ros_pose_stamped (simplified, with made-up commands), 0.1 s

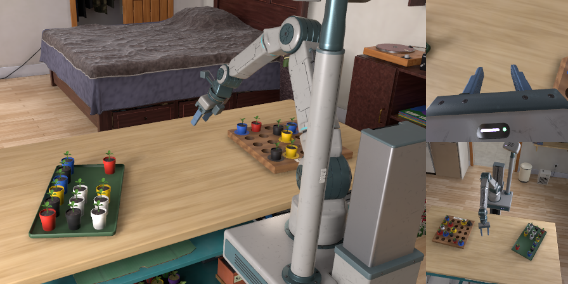R 696 30 146, 51 22 -83, 38 -93 -1, 52. Base. Camera -780 771 779, 81 -44 -40, -46 -89 3
pose: {position: {x: 0.6956, y: 0.0304, z: 0.1458}, orientation: {x: -0.939, y: -0.183, z: -0.285, w: 0.059}}
gripper: {position: 0.0521}
base: {forward: 0.0000, left: 0.0000, turn_left: 0.000}

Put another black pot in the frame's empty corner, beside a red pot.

pose: {position: {x: 0.6939, y: 0.0885, z: 0.1436}, orientation: {x: -0.929, y: -0.220, z: -0.288, w: 0.071}}
